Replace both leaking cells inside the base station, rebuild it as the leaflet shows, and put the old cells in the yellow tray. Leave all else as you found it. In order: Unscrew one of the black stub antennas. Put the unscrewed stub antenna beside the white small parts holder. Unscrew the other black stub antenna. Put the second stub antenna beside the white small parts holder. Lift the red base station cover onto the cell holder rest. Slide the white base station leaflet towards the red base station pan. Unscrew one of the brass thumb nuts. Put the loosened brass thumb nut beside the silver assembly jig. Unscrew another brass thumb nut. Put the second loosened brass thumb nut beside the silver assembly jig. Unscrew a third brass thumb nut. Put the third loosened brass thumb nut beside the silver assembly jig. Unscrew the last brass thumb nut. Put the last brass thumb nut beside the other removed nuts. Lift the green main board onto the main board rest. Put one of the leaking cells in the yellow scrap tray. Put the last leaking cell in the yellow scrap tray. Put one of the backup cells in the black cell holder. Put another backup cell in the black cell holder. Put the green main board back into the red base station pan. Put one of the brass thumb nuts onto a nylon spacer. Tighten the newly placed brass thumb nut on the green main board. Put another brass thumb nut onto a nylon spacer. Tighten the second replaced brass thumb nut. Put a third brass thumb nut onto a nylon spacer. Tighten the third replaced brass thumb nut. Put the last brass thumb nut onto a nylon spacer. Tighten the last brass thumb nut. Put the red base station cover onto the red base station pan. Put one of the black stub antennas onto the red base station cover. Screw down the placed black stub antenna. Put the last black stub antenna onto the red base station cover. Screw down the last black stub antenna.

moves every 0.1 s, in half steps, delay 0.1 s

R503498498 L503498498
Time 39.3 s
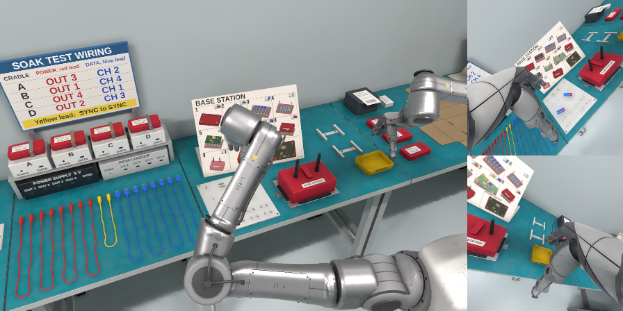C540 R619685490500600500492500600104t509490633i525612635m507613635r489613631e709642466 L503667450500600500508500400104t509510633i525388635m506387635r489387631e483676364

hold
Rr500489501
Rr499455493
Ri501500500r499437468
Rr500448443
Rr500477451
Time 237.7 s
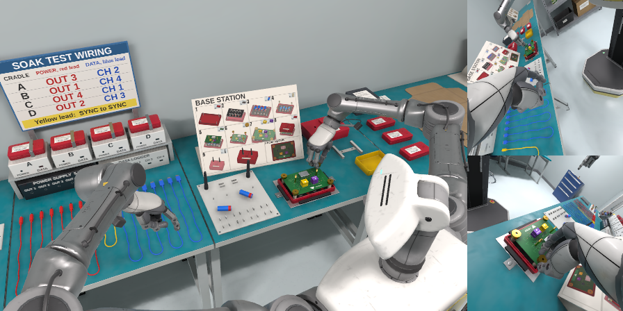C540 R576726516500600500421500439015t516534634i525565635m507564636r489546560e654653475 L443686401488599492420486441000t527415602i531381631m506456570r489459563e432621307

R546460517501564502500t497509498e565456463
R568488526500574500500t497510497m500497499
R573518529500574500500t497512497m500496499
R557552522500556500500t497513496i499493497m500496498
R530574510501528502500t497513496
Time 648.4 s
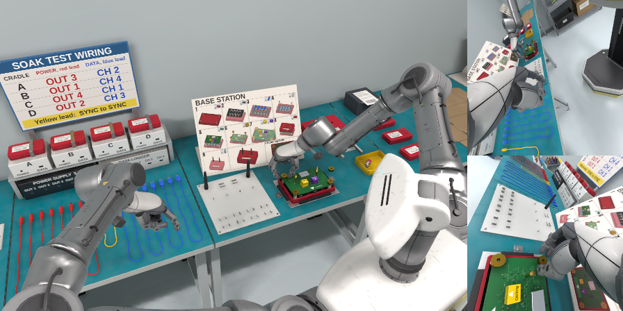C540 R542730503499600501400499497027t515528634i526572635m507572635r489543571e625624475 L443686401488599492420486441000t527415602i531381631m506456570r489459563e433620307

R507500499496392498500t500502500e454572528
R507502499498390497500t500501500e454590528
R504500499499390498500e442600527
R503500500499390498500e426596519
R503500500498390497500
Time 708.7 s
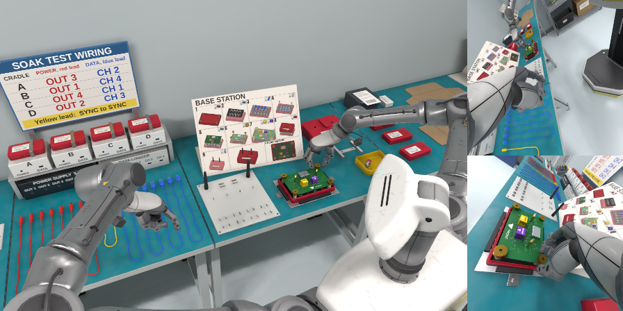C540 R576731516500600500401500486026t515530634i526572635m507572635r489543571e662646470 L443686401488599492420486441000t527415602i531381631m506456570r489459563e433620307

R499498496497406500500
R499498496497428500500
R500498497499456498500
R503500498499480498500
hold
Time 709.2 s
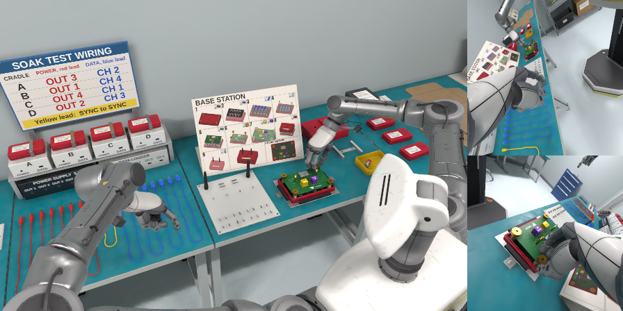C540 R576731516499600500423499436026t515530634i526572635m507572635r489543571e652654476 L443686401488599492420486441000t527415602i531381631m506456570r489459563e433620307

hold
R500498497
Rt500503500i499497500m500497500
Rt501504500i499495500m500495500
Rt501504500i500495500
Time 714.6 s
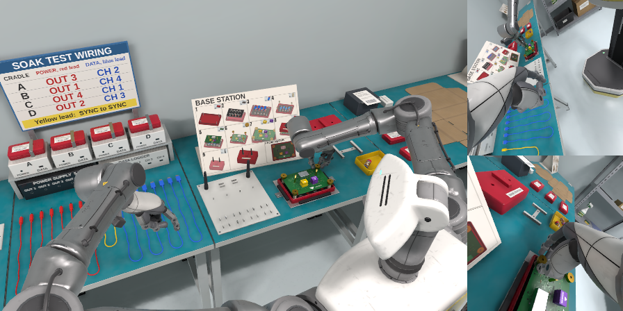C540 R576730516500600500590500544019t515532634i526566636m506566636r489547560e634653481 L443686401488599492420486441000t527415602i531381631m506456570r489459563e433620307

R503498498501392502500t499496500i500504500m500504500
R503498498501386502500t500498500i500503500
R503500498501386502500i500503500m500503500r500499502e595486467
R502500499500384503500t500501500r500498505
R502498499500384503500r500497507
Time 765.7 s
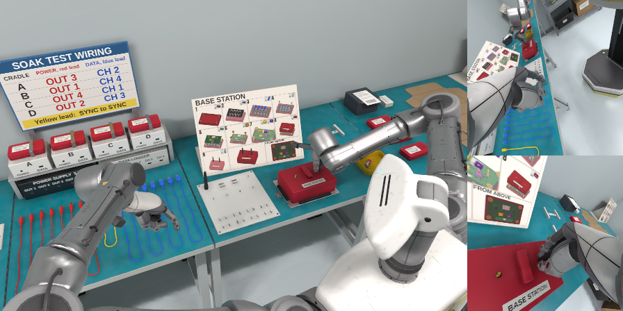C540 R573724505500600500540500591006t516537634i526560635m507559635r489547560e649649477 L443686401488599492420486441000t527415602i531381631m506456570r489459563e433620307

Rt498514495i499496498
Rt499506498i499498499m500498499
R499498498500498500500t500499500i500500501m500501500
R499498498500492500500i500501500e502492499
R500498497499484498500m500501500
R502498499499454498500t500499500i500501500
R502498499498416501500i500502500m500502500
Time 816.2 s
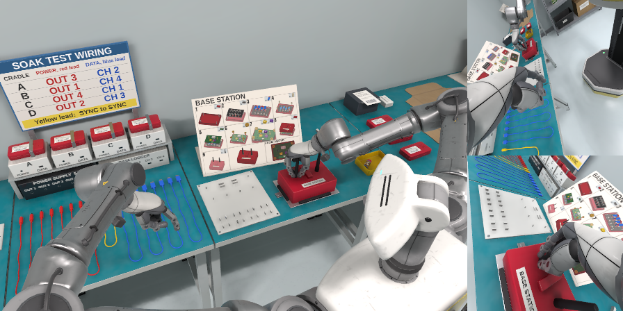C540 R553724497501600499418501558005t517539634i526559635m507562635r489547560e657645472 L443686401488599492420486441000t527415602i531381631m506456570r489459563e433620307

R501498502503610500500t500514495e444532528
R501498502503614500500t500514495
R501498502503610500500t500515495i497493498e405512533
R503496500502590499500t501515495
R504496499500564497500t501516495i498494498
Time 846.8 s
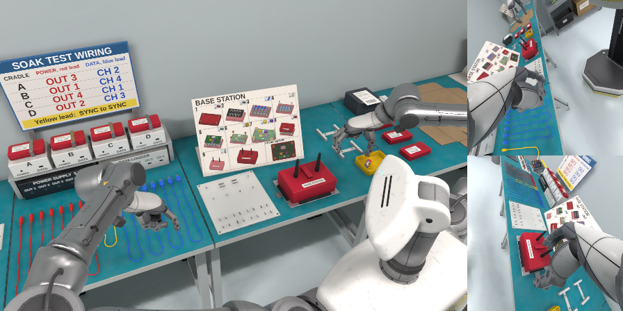C540 R593688484501600500405500532074t511506634i526596635m507596635r489544571e694632435 L443686401488599492420486441000t527415602i531381631m506456570r489459563e433620307

hold
hold
hold
hold
hold
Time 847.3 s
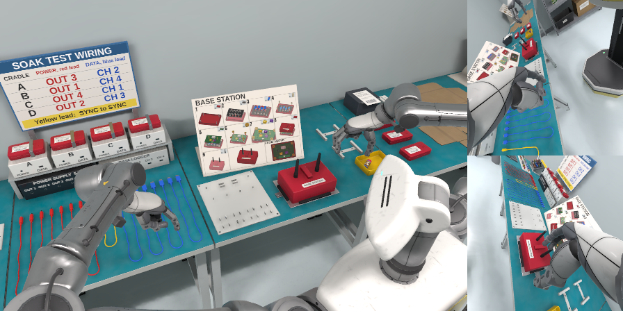C540 R593687484501600500405501532074t511506634i526596635m507596635r489544571e694632435 L443686401488599492420486441000t527415602i531381631m506456570r489459563e433620307

done
